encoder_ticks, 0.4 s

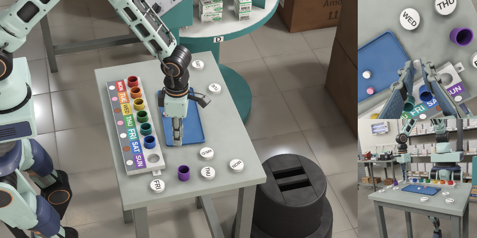R joints 2 40 -20 105 20 38 -14, 492 -148 63, 0 0 -100, -34 -94 0, 16. Torso joints 421. Camera 226 -1313 1329, 16 69 -71, 97 -24 -1
2075,2508,1826,3245,2278,2478,1893,16,421

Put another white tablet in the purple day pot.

2179,2535,1823,3178,2265,2523,1817,15,421
